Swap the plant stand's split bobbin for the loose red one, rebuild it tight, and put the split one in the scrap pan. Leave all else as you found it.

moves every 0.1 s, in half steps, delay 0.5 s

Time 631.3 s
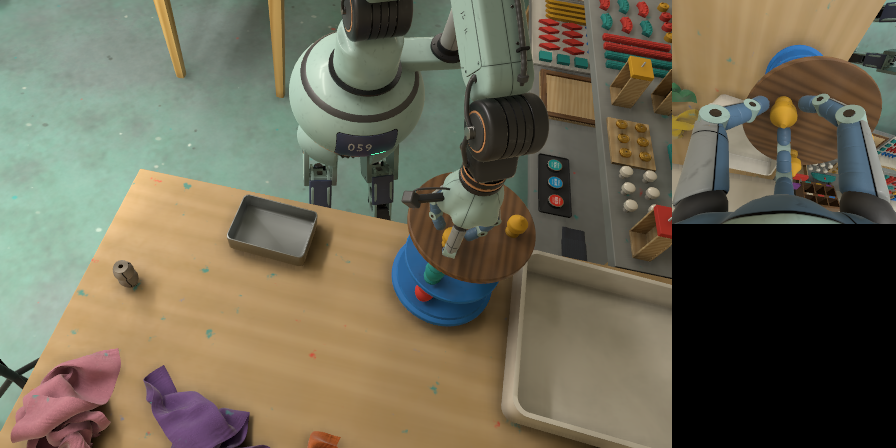C559 R554668353502600499524501597039t500472646i524513646m476514646e534566429

hold
Rt500504500i497498500
Rt500504500i497499500m504498500
Rt500504500i497499500
Rt500499500i499500500m500499500
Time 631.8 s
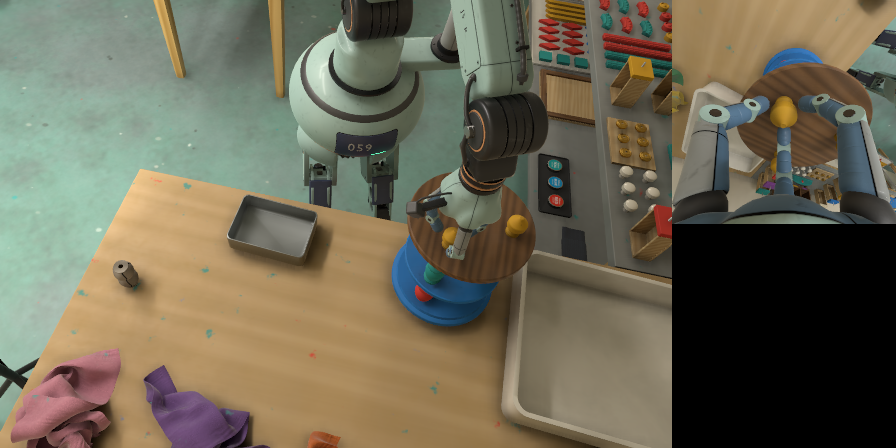C559 R554668353502600498519501598039t500472646i524513646m476513646e534566429

R500500500t500503499i497498499m504497498
Rt500507497i493496497m508495496
R500500500500508500500t500509497i490494496m511494495
R500500500500548500500i491495496
R500500500502592500500t500506497i493496497m508495496
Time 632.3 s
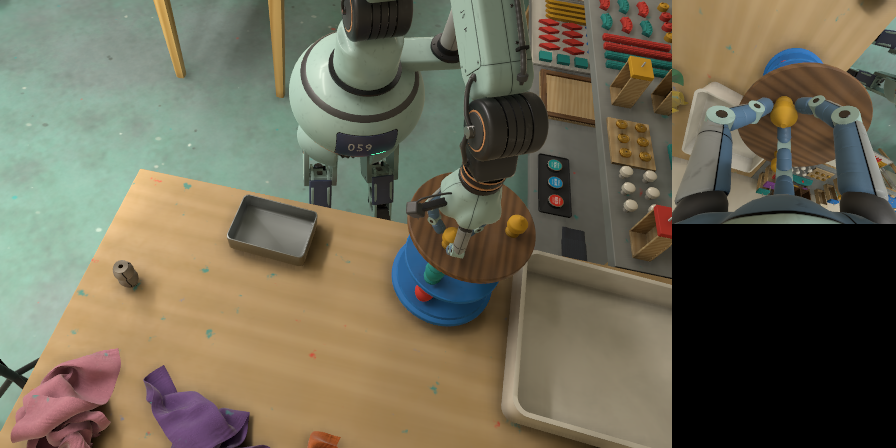C559 R554668353502600498519501598030t500477647i520511646m481511647e534566429

R500500500502612498500t500505498i494498498m506495497
R500500500502614498500i493497497m507494497
R500500500502614498500t500507497i492497496m507494496
R500500500502616500500t500508497i491496496m509493496
R500500500502616498500
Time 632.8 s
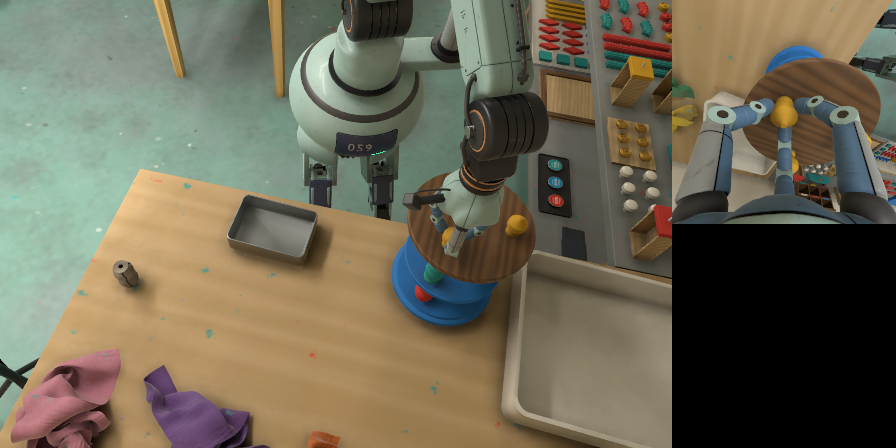C559 R554668353502600498553501585027t500478646i519510646m482511646e534566429

R500500500502616498500
R500500500502616498500
R500500500502618498500
R500500500502614498500
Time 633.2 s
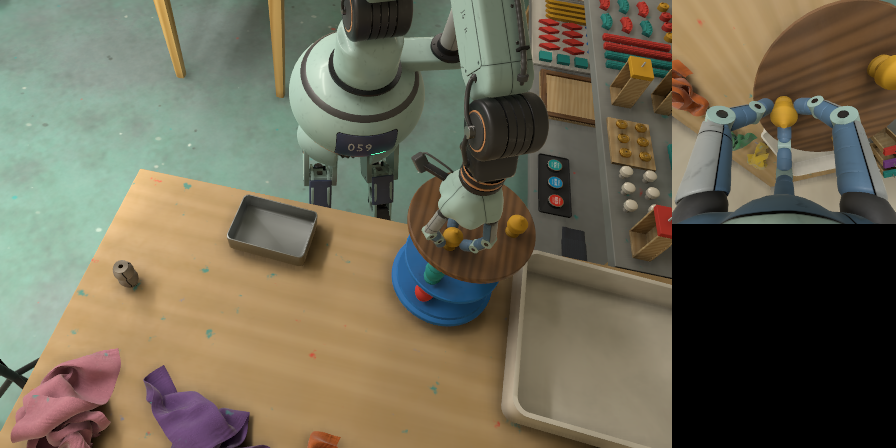C559 R554668353501600498599499516027t500478646i519510646m482511646e534566429

R500500500502614498500
R500500500502618498500
R500500500502616498500
R500500500502614498500
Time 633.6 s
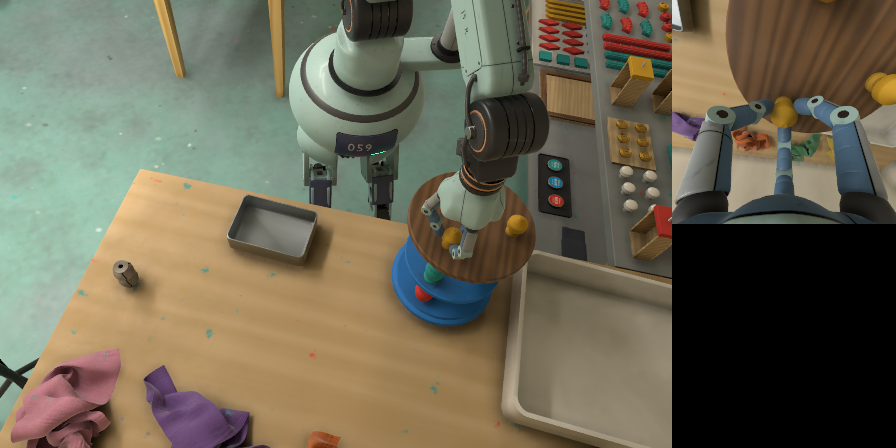C559 R554668353502600498574497433027t500478646i519510646m482511646e534566429

R500500500502616498500t500507497m508492495
R502500500502614498500
R502500500502614498500
R500500500500618498500
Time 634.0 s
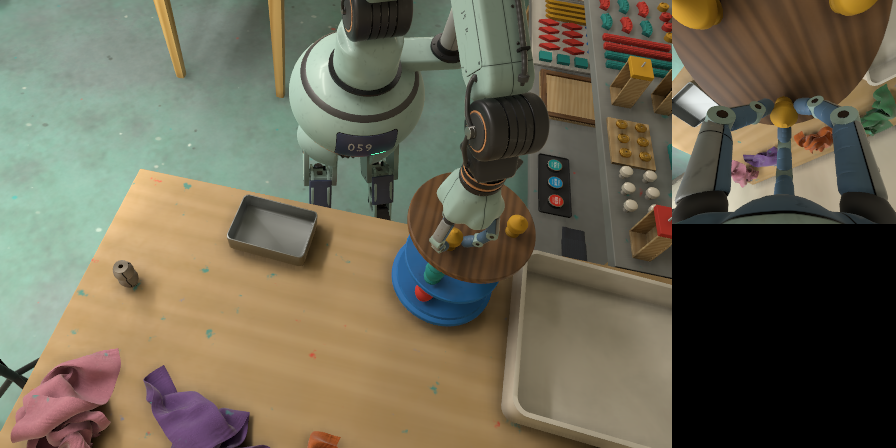C559 R554668353501600498498498400027t500478646i519510646m482511646e534566429

R500500500500618500500
R500500500502616500500
R500500500502616498500
R500500500502614498500
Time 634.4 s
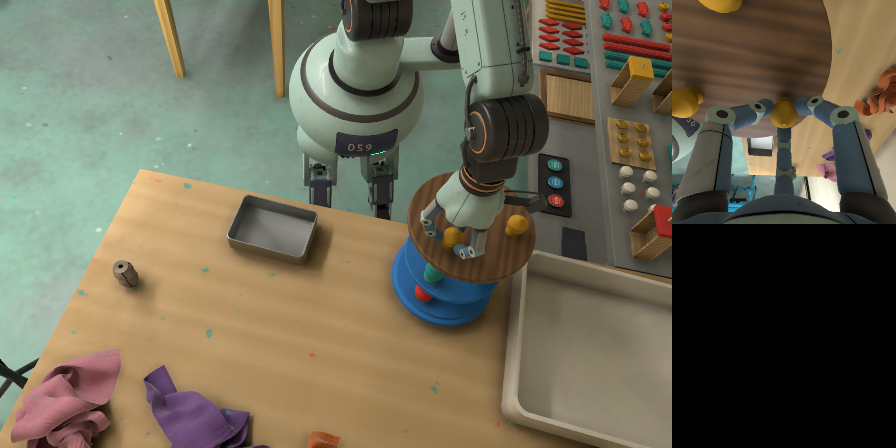C559 R554668353502600499422501437027t500478646i519511646m482511646e534566429

R500500500502606498500
R500500500500568500500
R500500500500524500500
R500498500500504500500t500506497i493497497m507494497
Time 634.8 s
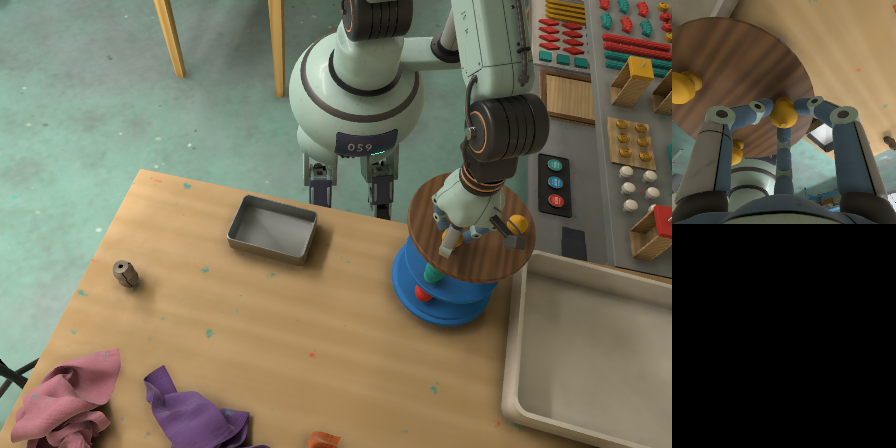C559 R554668353502600499402502521027t500478646i519510646m482510646e534566429

Rt500505498i495498498m505495498
Rt500504499i496499499m504496499
R500500498500498500500t500502499i499500499m502499499
R500500498500496500500t500499500i501500500m499500500
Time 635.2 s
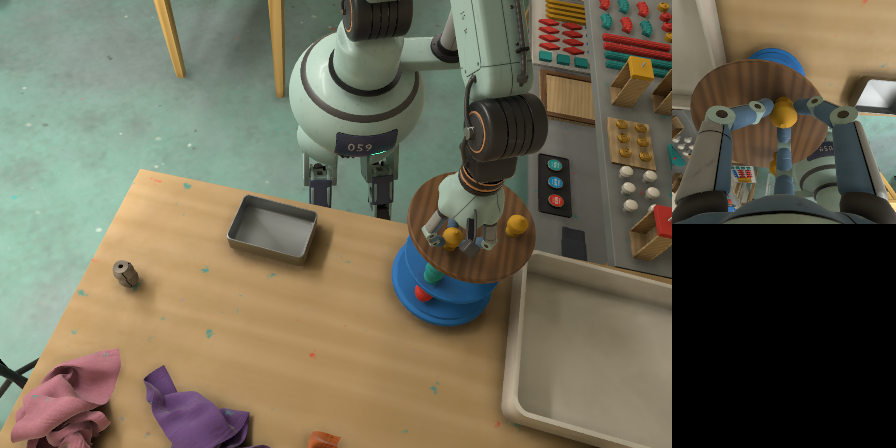C559 R554668353502600498424502565027t500478646i519510646m482510646e534566429

R500500498500492500500t500497500i503501500m498501500
R500500500500482500500t500496500i503501500m497501500
R500500500498452500500m498501499
R500500500498418500500
R500500500498398502500t500499500i501501500m498501500
